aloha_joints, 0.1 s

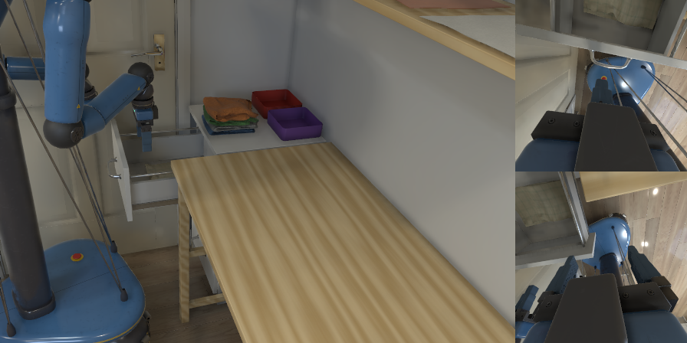R joints -27 -20 126 0 -106 42, 282 -114 877, 0 0 -100, -27 -96 0, 94. L joints -14 -39 123 1 -72 -1, 232 174 807, 20 -6 -98, -27 -96 1, 0. Torso joints 737. Base. Camera -310 -1453 1665, 53 67 -52, 81 -59 7
[-0.253, -0.685, 2.150, 0.011, -1.257, -0.020, 0.00, -0.466, -0.352, 2.207, 0.000, -1.853, 0.739, 1.00, 0.737, 0.000, 0.000, 0.000]

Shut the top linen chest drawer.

[-0.264, -0.685, 2.129, 0.008, -1.223, -0.008, 0.00, -0.467, -0.351, 2.206, 0.000, -1.854, 0.740, 1.00, 0.737, 0.000, 0.000, 0.000]
